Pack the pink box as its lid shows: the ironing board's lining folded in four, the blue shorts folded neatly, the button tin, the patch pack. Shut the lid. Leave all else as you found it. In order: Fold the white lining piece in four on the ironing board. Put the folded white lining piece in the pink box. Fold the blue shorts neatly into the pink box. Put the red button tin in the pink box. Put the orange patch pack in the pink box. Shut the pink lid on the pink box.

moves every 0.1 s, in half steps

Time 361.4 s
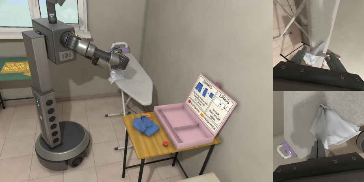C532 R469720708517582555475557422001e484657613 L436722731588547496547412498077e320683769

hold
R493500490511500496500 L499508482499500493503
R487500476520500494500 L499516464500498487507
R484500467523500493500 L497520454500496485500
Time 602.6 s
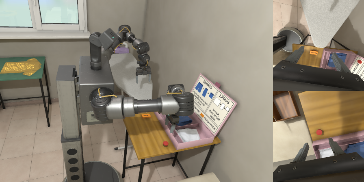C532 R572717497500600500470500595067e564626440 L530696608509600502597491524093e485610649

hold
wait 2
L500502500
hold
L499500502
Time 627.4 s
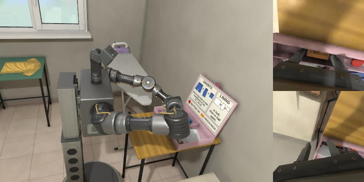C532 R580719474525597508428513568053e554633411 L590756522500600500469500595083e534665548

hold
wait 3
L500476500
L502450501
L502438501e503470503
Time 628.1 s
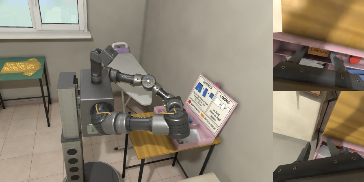C532 R580719474525597508428513568053e554633411 L590751522500600500469500595083e534661548

L498440499e500478500
L498442499e500476500
L500446500e497474497
L499464502
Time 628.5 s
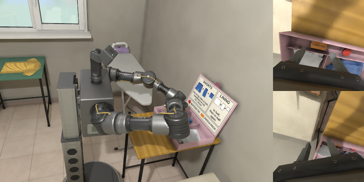C532 R580719474525597508428513568053e554633411 L590739522500600500469500595083e534656549

hold
hold
hold
L481492527502510495500
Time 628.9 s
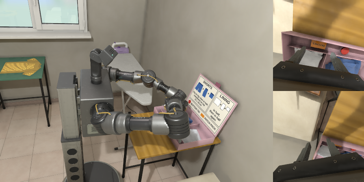C532 R580719474525597508428513568053e553633411 L590737522500600500469500595083e534655548

L464480554505520489497
L457468571506524487500
L453470571506524487500
L455472565505524489500
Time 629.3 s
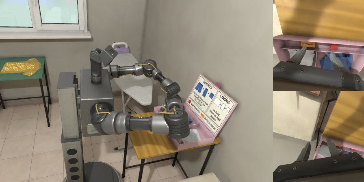C532 R580719474525597508428513568053e553633411 L582733535509599503484498599080e535645574

L456472563507524490497
L455472565508524488500
L455474565508524488500
L458478564509526489500
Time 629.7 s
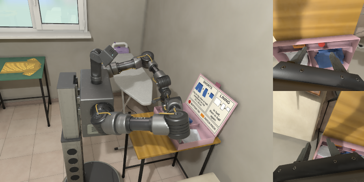C532 R580719474525597508428513568053e553633411 L572727548520598506502494600077e530638594

L460480559511526490496
L463480558511526490500e470472557
L461482557513528491500e467468553
L461482557514526489500
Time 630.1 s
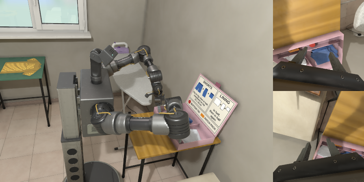C532 R580719474525597508428513568053e554633411 L564722561529595509521484596073e524632606

L460482559512526488495
L463482558511526490500
L463482558511526490500e456474553
L462482555512526488500e453474549
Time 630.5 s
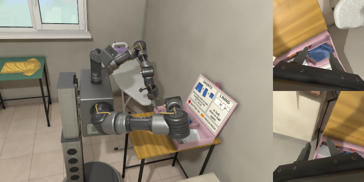C532 R580719474525597508428513568053e554633411 L556719573540591510537474589068e516628618

L463480551512526488500e453482551
L477488531507516494500
L492496514503506499497
L502500501500500500497
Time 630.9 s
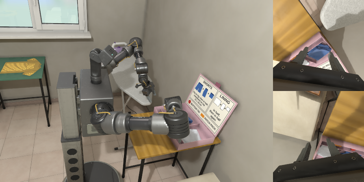C532 R579718474525597508428513568053e553633411 L551716581546588509547467582068e509626626

L501500498500498500497
hold
hold
L500500500
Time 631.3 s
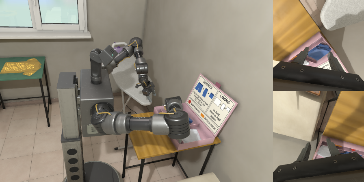C532 R580719474525597508428513568053e553633411 L551716580546588510546467582065e509626625

hold
hold
hold
R500496500 L500498500
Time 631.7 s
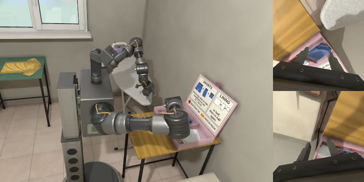C532 R580719474525597508428513568053e554633411 L551716580546588510546467583065e509626625

R500490500e500490500 L499490502e500490500
R500478500e500478500 L500478500e500478500
R500468500e500468500 L500466500e500466500
R498458499e500460500 L498458499e500460500
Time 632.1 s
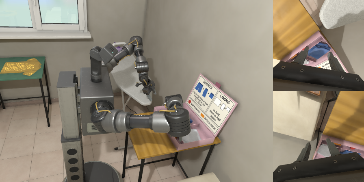C532 R580714474525597508428513568053e553629411 L551712580546588510546467583065e509621625

R498448499e498452499 L498448499e497452501
R500446500e498450499 L500448500e496450500
R500454500e500456500 L499454502e497456501
R500458500e500458500 L500458500e500458500
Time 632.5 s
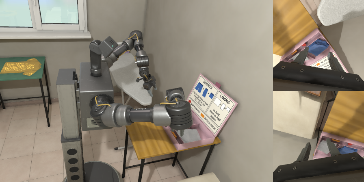C532 R580704474525596508428513568053e553619411 L551701580546588510546467583065e509611625

R500460500e500458500 L500460500e500458500
R500462500e500460500 L500462500e501460498
R500458500e500460500 L498458499e500460500
R500460500e500462500 L498460499e500462500
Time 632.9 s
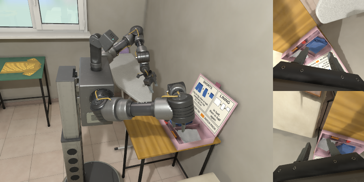C532 R580695474525597508428513568053e553611411 L551693580546588510546467583065e509603625

R500462500e500462500 L500462500e500462500
R498464499e500464500 L500464500e502464501
R500460500e500460500 L500460500e500460500
R500462500e500460500 L500462500e500460500
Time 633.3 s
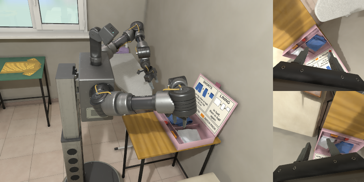C532 R580687474525597508428513568053e553602411 L551684580546588510546467583065e509594625

R500462500e500462500 L500462500e500462500
R498462499e500462500 L500462500e500462500
R500460500e500462500 L500460500e500462500
R500462500e500462500 L500462500e500462500
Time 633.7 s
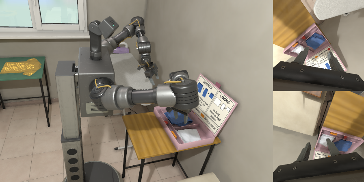C532 R580679474525597508428513568053e553594411 L551676580546588510546467583065e509586625

R500464500e502464501 L497464501e502464501
R500462500e502460501 L499462502e502460501
R500464500e502460501 L500464500e504462500
R500472500e504468502 L500472500e505470498
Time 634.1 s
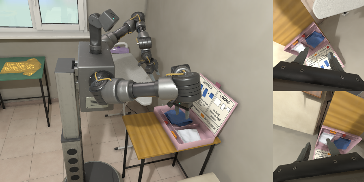C532 R580671474525597508428513568053e553586411 L551668580546588510546467583065e509578625

R500484500e502482501 L500484500e503482499
L500494500
hold
hold
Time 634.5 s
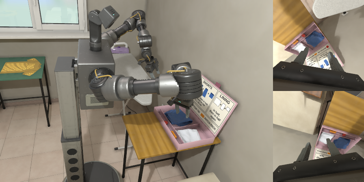C532 R580669474525597508428513568053e554584411 L551666580546588510546467583065e509576625

hold
hold
B500500502
B500500506
L500500500 B500500510
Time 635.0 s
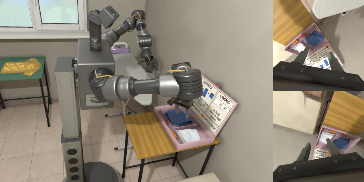C532 R580669475525597509427513567053e554584412 L551666581546588510545467583065e508576626

R499498502 B500500513
B500500515
B500500515
B500500513
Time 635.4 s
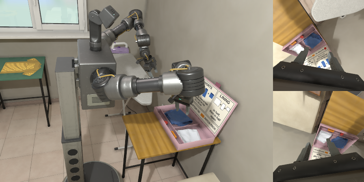C532 R581669480524597509425513565053e557583416 L548666585545588512542467585065e504576628

B501500513
B502500511
hold
hold
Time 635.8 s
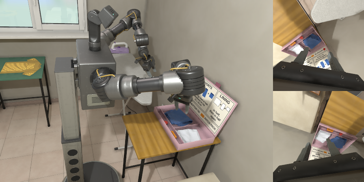C532 R580669482524596510424513563053e558583418 L546666587545588513541467585065e501576629

hold
hold
hold
hold
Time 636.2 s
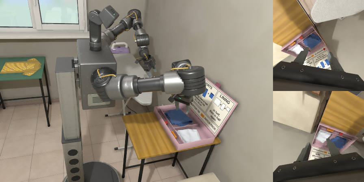C532 R581669482524597510424513564053e559583418 L546666587545588513541467585065e502576629

hold
hold
B500500500
hold
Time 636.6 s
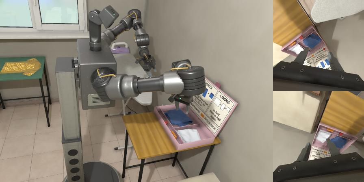C532 R581669482524597510424513564053e559583418 L547666587545588512541467585065e502576629

hold
hold
hold
hold
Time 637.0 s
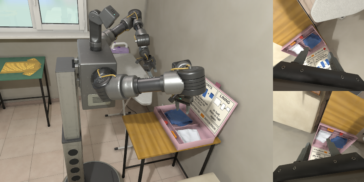C532 R581669482524597510424513564053e559583418 L547666586545588512541467585065e503576629

hold
hold
hold
hold
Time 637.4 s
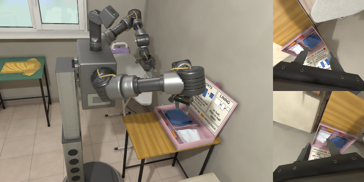C532 R581669482524597510424513564053e559583418 L547666587545588513541467585065e502576629

B500500500
hold
hold
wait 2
B500500499
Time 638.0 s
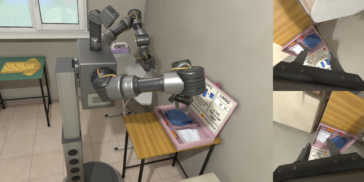C532 R581669482524597510424513564053e559583418 L547666587545588513541467585065e502576629

B500500490
B500500476
R501500498 L503500499 B499500457
R502502495 L504500495 B496500438
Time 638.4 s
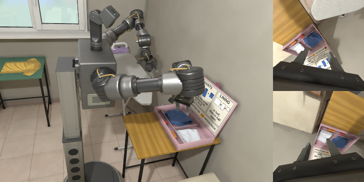C532 R581668477525596508427513567053e557583414 L551666583546588510544467583065e509576627

L503500493 B493500423
L493494486 B496499423
L490492489 B500499428
B501499431
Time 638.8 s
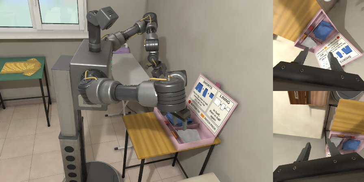C532 R569669444526596503444513582053e531583389 L564665554547588500562467571065e533576608

B502499439
B502499451
B502500463
L496498500 B501500476
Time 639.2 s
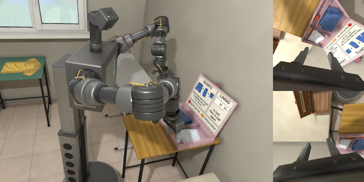C532 R560669426526597499457513589053e512584376 L572667535546588493573467561065e548576592

R496498500
R500498504 L498498505
hold
hold
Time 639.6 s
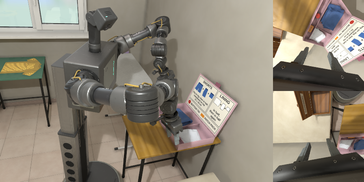C532 R558669424526596498459513590053e510583375 L572666533546588492573467559065e550576590

hold
hold
hold
hold
